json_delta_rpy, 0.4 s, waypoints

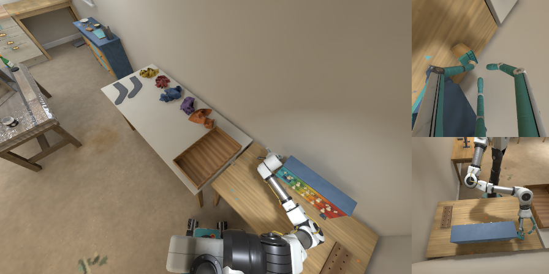R 623 -443 957, 56 -30 -77, 64 -43 64, 35, tips 0 -24 200, 20 12 200, -21 12 200. Base. Camera 43 -5 2042, 54 5 -84, 8 -100 -1

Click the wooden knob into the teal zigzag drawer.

{"arm": {"position": {"x": 3.3, "y": -5.3, "z": -6.3}, "rotation": {"roll": 2.7, "pitch": 27.4, "yaw": 42.0}, "grip": 0.21, "thumb": {"thumb_x": 0.0, "thumb_y": 0.0, "thumb_z": -0.8}, "index": {"index_x": -0.3, "index_y": -0.8, "index_z": -0.5}, "middle": {"middle_x": 0.6, "middle_y": -0.5, "middle_z": -0.4}}, "base": {"forward": 0.0, "left": -0.3, "turn_left": 0.0}}
